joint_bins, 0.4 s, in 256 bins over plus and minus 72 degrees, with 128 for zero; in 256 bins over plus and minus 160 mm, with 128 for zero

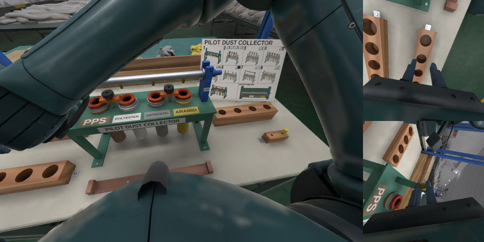R joints 129 -14 -100 104 -135 62 -5, 372 257 299, 73 59 -34, -1 50 87, 13. L joints 113 95 -98 120 -84 104 -65, 316 430 163, 0 0 -100, -100 1 0, 36. Torso joints 266. Base. Head -10 48. Camera 106 -13 452, 66 -11 -75, -17 -99 0

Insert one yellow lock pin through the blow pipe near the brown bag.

127 129 127 126 127 126 126 18 128 128 128 128 128 128 128 83 128 128 128 128 128 128
